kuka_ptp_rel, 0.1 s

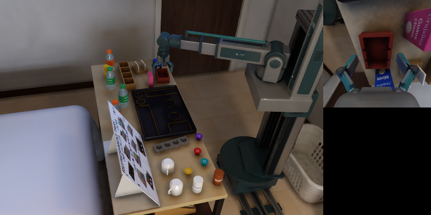R joints 15 89 72 92 0 -89 66, 651 -162 49, 0 0 -100, 99 15 0, 96. Torso joints 602. Base. Camera 703 1532 1225, -3 -75 -66, -100 0 4

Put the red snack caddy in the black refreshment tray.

PTP_REL {A1 0.00, A2 -0.20, A3 0.1, A4 0.1, A5 0.00, A6 0.21, A7 0.00}
